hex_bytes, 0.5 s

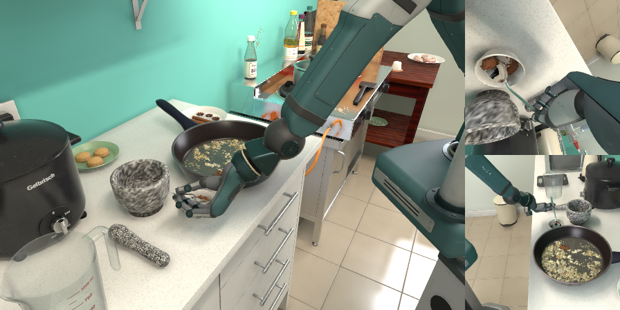R -104 433 550, -94 15 29, -6 80 -60, 0, tips 15 42 125, 24 54 125, 6 54 125. Camera 530, 0 53 85, 100 0 0

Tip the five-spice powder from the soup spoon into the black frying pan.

7D493572C6B15D1430FFF800800800800800800800800800
